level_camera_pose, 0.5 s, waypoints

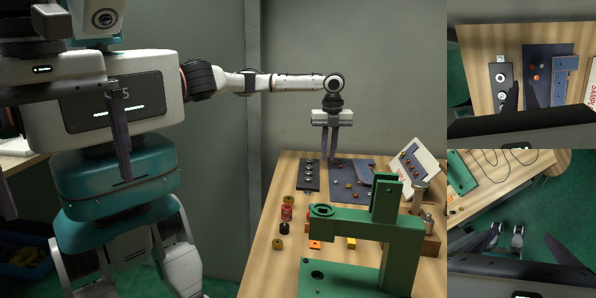R -205 179 341, 0 100 0, -81 0 -58, 128. L 348 435 975, -1 100 -1, 99 1 -16, 16. Base. Camera 485, -2 37 93, 100 5 0
R449545335500600500419500442128 L587609494499600499599501484016 B500500500

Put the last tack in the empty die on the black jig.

L605613500500600500598500480016
